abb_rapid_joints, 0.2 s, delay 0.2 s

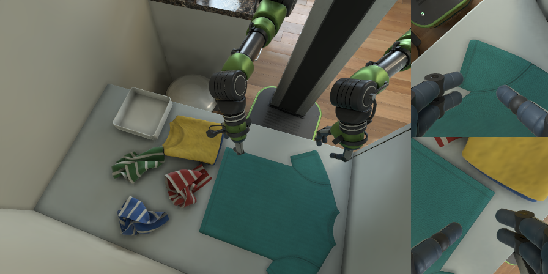R joints 3 9 85 31 -68 126, 571 -196 145, 0 0 -100, -71 -71 0, 35, tips 0 -27 145, 12 25 147, -12 25 147. L joints -28 0 94 -39 -87 -99, 462 96 138, 0 0 -100, 60 80 0, 35, tips 0 27 145, 12 -25 147, -12 -25 147. Torso joints 828. Base. Camera 829 -139 831, -32 -20 -93, -43 90 -5
T_ROB_R: MoveAbsJ [3.3,8.9,84.6,31.3,-67.5,126.2], vmax, fine, tool0;
T_ROB_R: g_MoveTo 35.3;
T_ROB_R: Set_thumb [0.0,-27.0,145.0];
T_ROB_R: Set_index [11.5,25.4,146.5];
T_ROB_R: Set_middle [-11.5,25.4,146.5];
T_ROB_L: MoveAbsJ [-28.2,0.1,94.0,-39.5,-87.3,-99.3], vmax, fine, tool0;
T_ROB_L: g_MoveTo 35.1;
T_ROB_L: Set_thumb [0.0,26.8,145.3];
T_ROB_L: Set_index [11.5,-25.5,146.6];
T_ROB_L: Set_middle [-11.5,-25.5,146.6];
Set_torso [828.4];
Set_base [0.0,0.0,0.0];

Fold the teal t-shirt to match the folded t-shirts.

T_ROB_R: MoveAbsJ [0.2,5.8,87.6,19.2,-57.5,149.3], vmax, fine, tool0;
T_ROB_R: g_MoveTo 35.7;
T_ROB_R: Set_thumb [0.0,-27.3,145.1];
T_ROB_R: Set_index [11.5,25.8,146.6];
T_ROB_R: Set_middle [-11.5,25.8,146.6];
T_ROB_L: MoveAbsJ [-28.2,-3.6,97.9,-37.7,-80.0,-108.9], vmax, fine, tool0;
T_ROB_L: g_MoveTo 35.5;
T_ROB_L: Set_thumb [0.0,27.0,145.4];
T_ROB_L: Set_index [11.5,-25.9,146.7];
T_ROB_L: Set_middle [-11.5,-25.9,146.7];
